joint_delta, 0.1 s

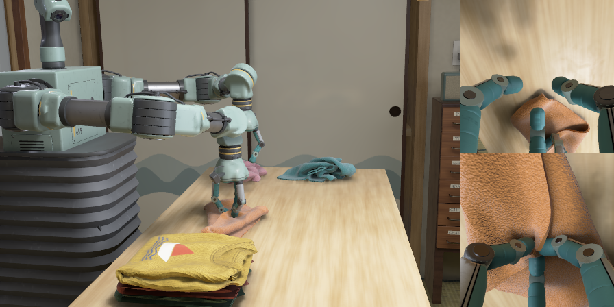R joints 89 15 -100 86 -119 95 88, 519 -30 842, 0 0 -100, -71 70 0, 5, tips 0 -12 144, 8 4 143, -10 5 143. L joints 86 36 -77 98 -136 125 37, 515 183 940, 0 0 -100, 94 34 0, 37, tips 0 26 146, 23 -13 147, -23 -13 147. Torso joints 322. Base. Camera 804 -1415 1290, -20 96 -20, 98 19 -3

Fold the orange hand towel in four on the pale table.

R504501501500502503498503t500518489i479488484m522488484 L497493500498498499506509t500505500i504497500m496497500 B500500500
